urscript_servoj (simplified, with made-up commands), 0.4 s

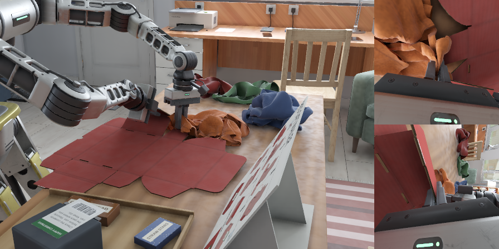R joints 61 17 -93 92 33 -26 -56, 455 141 81, 37 76 -53, 23 47 85, 2. L joints 85 22 -113 63 103 -67 -16, 531 146 35, -7 -6 -100, -80 -59 9, 8. Torso joints 417. Base. Camera 579 -1168 534, -2 93 -35, 100 2 1
right: servoj([1.0573, 0.2987, -1.6147, 1.6101, 0.5677, -0.4523, -0.9807])
right: rq_move(249)
left: servoj([1.4804, 0.3799, -1.9660, 1.0940, 1.7998, -1.1644, -0.2748])
left: rq_move(237)
set_torso([0.417])
set_base([0.000, 0.000, 0.0000])

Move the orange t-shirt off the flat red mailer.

right: servoj([1.0532, 0.3039, -1.6092, 1.6155, 0.5610, -0.4685, -0.9736])
right: rq_move(254)
left: servoj([1.4776, 0.4359, -1.9421, 1.1363, 1.7532, -1.1528, -0.5465])
